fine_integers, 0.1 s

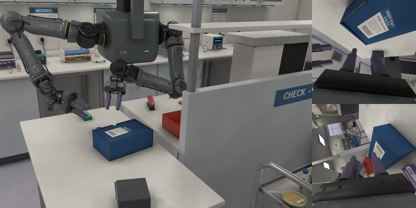R 268 -329 208, 66 67 -34, -25 -24 -94, 40. L 289 -206 215, 50 -35 -79, 57 82 0, 40. Base. Camera 1504 -616 725, -82 44 -36, 46 89 3
26844,-32862,20761,-18086,7502,-5189,4034,28871,-20598,21511,7542,23866,-2530,3974,0,0,0

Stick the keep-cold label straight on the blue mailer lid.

done
